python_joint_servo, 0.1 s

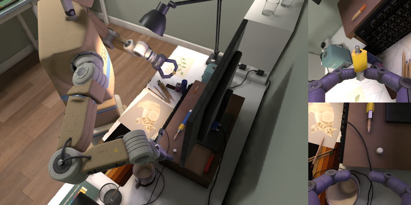R joints -67 59 79 121 -84 13 140, 202 -491 193, 31 32 -90, 68 -73 -3, 28, tips 0 -22 130, 0 22 130. L joints 27 5 -60 101 6 -62 68, 452 -54 151, 68 -44 -59, -73 -29 -62, 9, tips 0 14 130, 0 -12 131. Torso joints 520. Base. Camera 79 -846 1020, 18 58 -79, 94 -33 -3
right.servo_j([-1.162, 1.038, 1.371, 2.104, -1.461, 0.226, 2.451])
right.gripper.move(0.028)
right.move_thumb(0.000, -0.022, 0.130)
right.move_index(0.000, 0.022, 0.130)
left.servo_j([0.468, 0.090, -1.047, 1.757, 0.112, -1.081, 1.178])
left.gripper.move(0.009)
left.move_thumb(0.000, 0.014, 0.130)
left.move_index(0.000, -0.012, 0.131)
torso.move(0.520)
base.move(0.000, 0.000, 0.000)

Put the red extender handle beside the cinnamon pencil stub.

right.servo_j([-1.131, 0.927, 1.355, 2.134, -1.405, 0.196, 2.451])
right.move_thumb(0.000, -0.023, 0.130)
left.servo_j([0.468, 0.090, -1.048, 1.759, 0.114, -1.082, 1.178])
left.gripper.move(0.000)
left.move_thumb(0.000, -0.008, 0.114)
left.move_index(0.000, 0.022, 0.098)
